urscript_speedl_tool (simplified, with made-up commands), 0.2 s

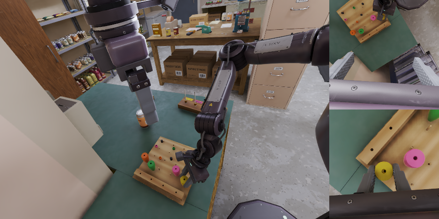R -21 619 273, -48 87 -13, -27 0 96, 31. L -74 164 234, 0 100 0, 39 0 -92, 110. Base. Camera 677, -11 64 76, 99 17 0

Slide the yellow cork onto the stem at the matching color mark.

right: speedl(in_tool([0.020, 0.001, -0.035, 0.00, 0.00, 0.00]), a=5)
right: rq_move(189)
left: speedl(in_tool([0.000, 0.000, 0.000, 0.00, 0.00, 0.00]), a=5)
left: rq_move(0)
set_base([0.000, 0.000, 0.00])
